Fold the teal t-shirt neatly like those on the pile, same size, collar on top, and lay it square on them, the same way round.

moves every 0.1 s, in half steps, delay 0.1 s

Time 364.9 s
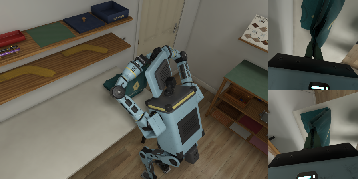C544 R554774608468588535560547435006e631758625 L520773578469589534560546435007e495757504

hold
hold
hold
hold
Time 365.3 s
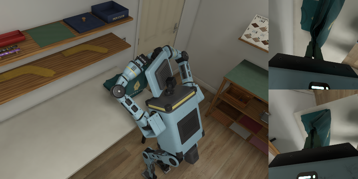C544 R553774608468588535559547435006e630758625 L520773578469589534560546435007e494757504

hold
hold
hold
hold
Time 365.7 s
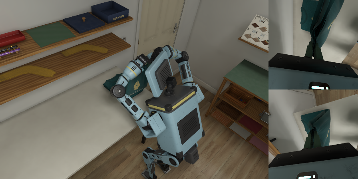C544 R554774608468588535559547435006e631758625 L520773578469589534560546435007e494757504

hold
hold
hold
R486502509500498500500 L489502507
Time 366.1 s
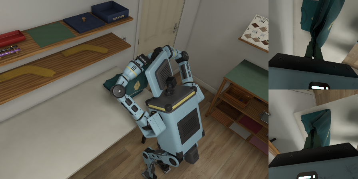C544 R554774608468588535559547435006e631758625 L520773578469589534560546435007e494757504

R474504518 L479504515500498502500
R472510521 L474508518
R476514520 L477512518
R481520517500498500500 L483518516
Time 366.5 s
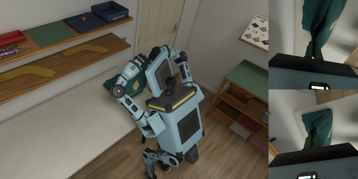C544 R548776613468588535560547435006e627760625 L516774582468588534560547435007e494759505

R485526514 L485526516
R485528516 L485530516
R484528518 L483530516
R484528518 L483528516
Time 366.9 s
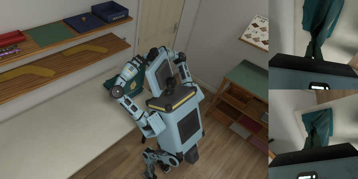C544 R545782616468588534561547436006e626763627 L512780585468588534560547435007e492763507

R483528516 L484526518
R483526516 L484526518
R484526518 L483528516
R484526518 L483526516e494510501
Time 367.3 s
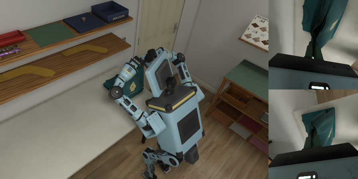C544 R541788620468588534561547436006e625767628 L508786589468588534560547436007e490766508

R483526516 L484524518e497508503
R483526516 L484524518
R482524519 L484526518
R482522521 L482524519
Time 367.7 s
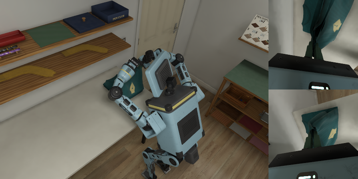C544 R537794624468588535561547436006e623770629 L505792593468588534560547436007e489769509

R482524519 L482524519
R482522519 L482522519
R480522519 L482522519
R480522521 L480522521
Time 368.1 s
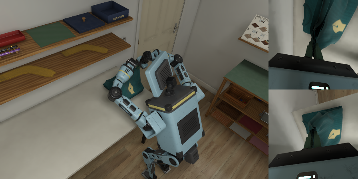C544 R533799628468588534561547436006e621773630 L501797597468588534561547436007e489772511

R480522521 L480522521
R480522521 L482522521
R480520521 L480522521
R480518521 L478520521
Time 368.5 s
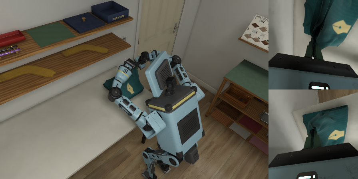C544 R529803633468588535561547436006e618776630 L496802602468588534561547436007e489775514

R480518519 L480518519
R489512513 L489512513
R497504505
hold
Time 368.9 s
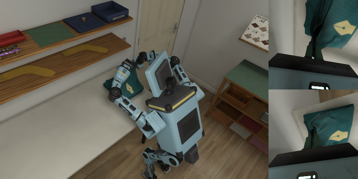C544 R526806636468588535561547436006e616778630 L493805605468588534561547436007e489777515

hold
hold
R500500500498502500500
hold
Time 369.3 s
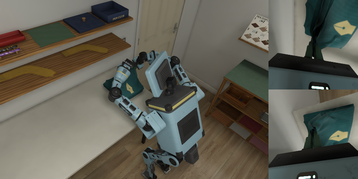C544 R526806636468588534561547436006e617778630 L494805605468588534561547436007e489777515

R501496498 L501496498
R508484490 L508484490
R515472484 L515472484e504478489
R520464481e511476495 L520464481
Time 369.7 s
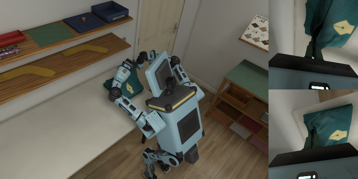C544 R528803634468588534561547436006e617776630 L495801603468588534561547436007e489775514

R520464479e513476495 L522464479
R520464479 L520464479
R520468481 L518466479
R520464481 L518466479
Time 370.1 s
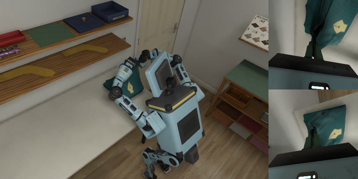C544 R532795629468588534560547436006e620771629 L500794599468588534560547436007e490770512

R520466479 L518464479
R518464479 L518464481
R518464479 L520464481
R518460481 L520460481
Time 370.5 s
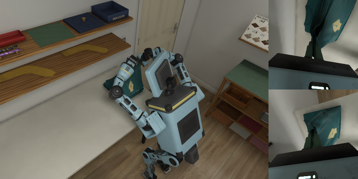C544 R536788625468588534560547435006e622767627 L504786594468588534560547436007e491767510

R520458481 L518458481
R520458479 L518458481
R518462479 L518460479
R520468479 L520466479e510476489
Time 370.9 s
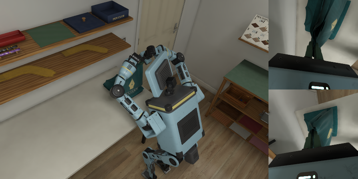C544 R540779621468588534561547436006e623763625 L508777590468588534560547435007e493762509

R522474479 L522474479e507478488
R523482476 L523482476
R525490474498500499500 L525490474498500499500
R528492471 L528492469
